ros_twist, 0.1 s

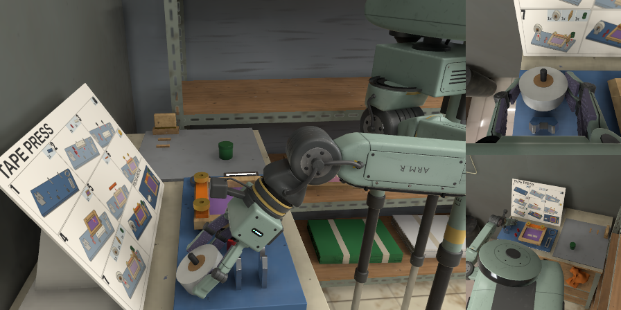R 755 214 907, 62 -16 -76, -25 -97 0, 74. Base. Camera 864 661 1311, -31 -86 -42, -94 34 0

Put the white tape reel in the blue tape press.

twist: {linear: {x: 0.000, y: 0.000, z: 0.025}, angular: {x: -0.02, y: 0.04, z: 0.01}}
gripper: {position: 0.062}
cmd_vel: {linear: {x: 0.000, y: 0.000}, angular: {z: 0.00}}
